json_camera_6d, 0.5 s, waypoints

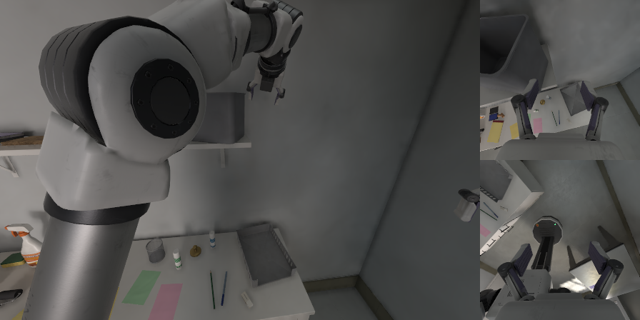R 472 121 282, 0 93 36, 86 18 -47, 96. L 78 -202 523, 0 25 97, 97 23 -6, 74. Camera 858, 0 -93 -36
{"right": {"position": [0.472, 0.121, 0.282], "rotation": [0.507, -0.310, 0.804, 0.862, 0.181, -0.474], "gripper": 0.096}, "left": {"position": [0.078, -0.202, 0.523], "rotation": [0.237, -0.940, 0.245, 0.972, 0.228, -0.064], "gripper": 0.074}}

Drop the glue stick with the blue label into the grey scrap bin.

{"right": {"position": [0.471, 0.121, 0.283], "rotation": [0.507, -0.311, 0.804, 0.862, 0.181, -0.474], "gripper": 0.096}, "left": {"position": [0.068, -0.013, 0.593], "rotation": [0.209, -0.828, 0.520, 0.972, 0.236, -0.013], "gripper": 0.074}}
